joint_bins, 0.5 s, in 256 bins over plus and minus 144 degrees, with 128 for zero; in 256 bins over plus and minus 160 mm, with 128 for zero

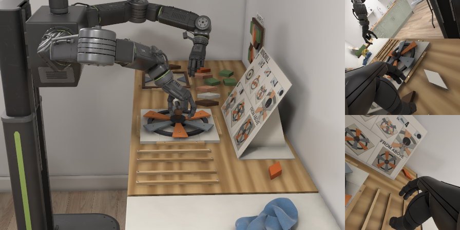R joints 128 60 -138 134 54 -68 99, 455 -249 153, 0 0 -100, 95 -30 0, 45, tips 12 10 104, 20 68 105, 5 69 105, -9 34 55, -18 33 50. L joints 92 45 -103 66 135 -80 -96, 546 241 123, 0 -2 -100, 33 94 -2, 49, tips 13 -9 104, 20 -70 105, 6 -70 105, -9 -34 55, -18 -33 50. Torso joints 689. Base. Camera 339 -1679 787, 6 91 -41, 100 -6 1

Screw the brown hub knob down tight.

done
